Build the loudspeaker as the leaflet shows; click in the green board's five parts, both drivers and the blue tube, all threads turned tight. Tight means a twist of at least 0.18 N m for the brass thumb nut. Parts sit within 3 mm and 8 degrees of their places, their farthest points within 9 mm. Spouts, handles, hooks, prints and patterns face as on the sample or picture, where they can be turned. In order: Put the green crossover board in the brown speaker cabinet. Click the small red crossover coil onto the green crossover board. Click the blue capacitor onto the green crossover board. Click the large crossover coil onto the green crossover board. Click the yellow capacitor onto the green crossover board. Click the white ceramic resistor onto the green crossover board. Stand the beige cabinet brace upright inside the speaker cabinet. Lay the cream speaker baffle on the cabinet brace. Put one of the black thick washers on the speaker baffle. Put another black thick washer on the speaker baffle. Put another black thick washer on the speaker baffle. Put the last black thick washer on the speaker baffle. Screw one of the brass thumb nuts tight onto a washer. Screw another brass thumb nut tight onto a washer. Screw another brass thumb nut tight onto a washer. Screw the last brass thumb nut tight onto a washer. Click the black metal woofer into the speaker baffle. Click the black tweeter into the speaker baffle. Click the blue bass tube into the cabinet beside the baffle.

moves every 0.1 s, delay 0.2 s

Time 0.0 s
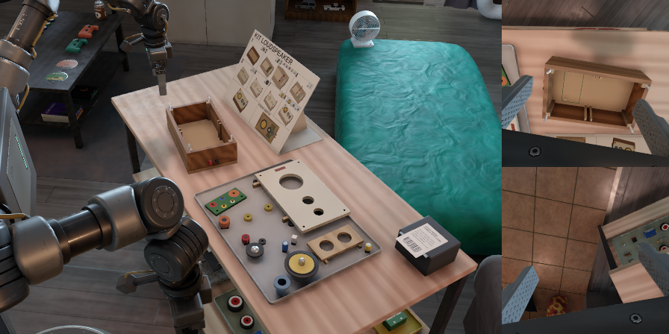C540 R476698376500600500469500595110e425616341 L432699585500600500469500595110e371620592

hold
B500500503
B500500511
B500500523
L499500501 B500500536
R500499502 B500500546
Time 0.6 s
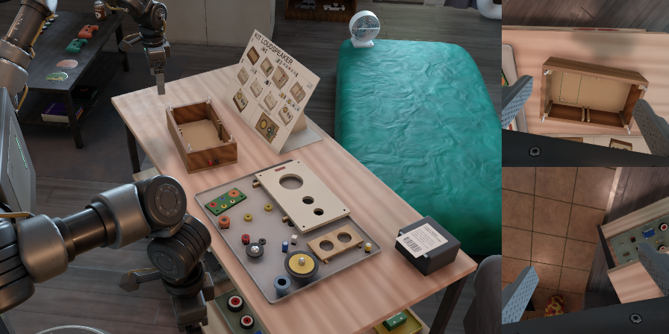C540 R477698378500600500467500594110e426616342 L430699587500600500467500594110e370620592

R500499503 L498501502 B500500555
B500500563
R500500501 L499500501 B500500570
B500500574
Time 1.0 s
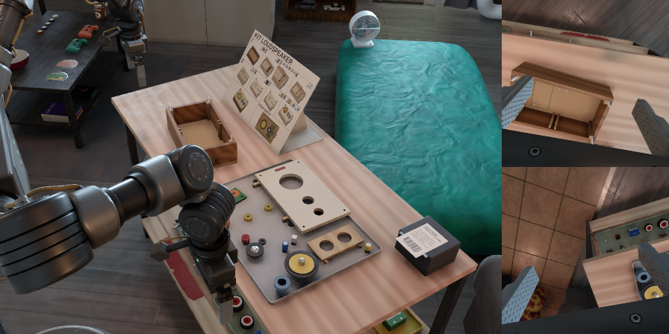C540 R487698399500600500454500589110e440616353 L410699598500600500454500589110e352620595

B500500578
L499500500 B500500581
B500500580
B500500579
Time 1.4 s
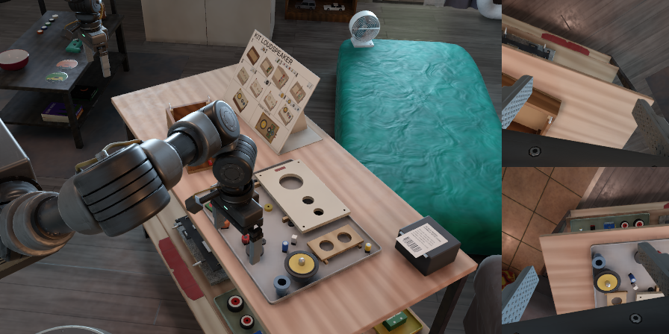C540 R496698432500600500435500576110e460616377 L377699609500600500435500576110e321620593

B500500575
B500500570
B500500563
B500500554
